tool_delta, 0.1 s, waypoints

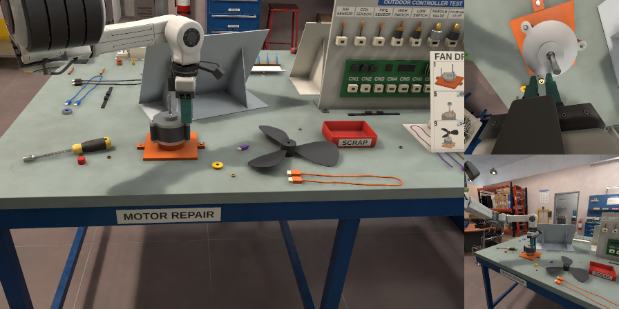R -105 487 1023, 0 100 0, -3 0 100, 19. Base. Camera 1479, 2 51 86, 100 -4 0

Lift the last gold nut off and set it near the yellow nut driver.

R500500501500500501500 B500500500
